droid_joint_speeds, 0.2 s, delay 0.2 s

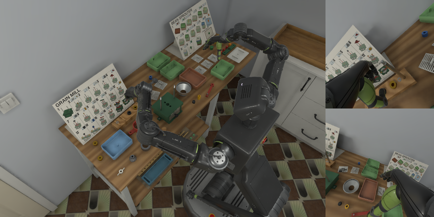R joints 125 73 -86 111 -87 87 -126, 435 -313 316, 4 25 -97, 98 -18 0, 96, tips 15 -12 123, 21 106 124, 4 106 125, -13 107 122, -28 104 102. L joints 105 25 -110 75 72 -60 57, 653 138 119, 3 8 -100, -100 1 -3, 26, tips 16 -19 107, 16 -75 108, 6 -44 75, -10 -40 66, -22 -39 59. Torso joints 340. Base. Camera -91 690 1287, 40 -43 -81, -75 -67 -1

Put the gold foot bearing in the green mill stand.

[0.00, 0.00, 0.00, 0.00, 0.00, 0.00, 0.00, 0.00, 0.000, 0.000, 0.000, 0.000, 0.000, 0.000, 0.000, 0.000, 0.000, 0.000, 0.000, 0.000, 0.000, 0.000, 0.000, -0.04, -0.02, -0.15, -0.03, 0.00, 0.21, 0.04, 0.73, 0.000, 0.000, 0.000, 0.000, 0.000, 0.000, 0.000, 0.000, 0.000, 0.000, 0.000, 0.000, 0.000, 0.000, 0.000, -0.002, 0.000, 0.000, 0.00]
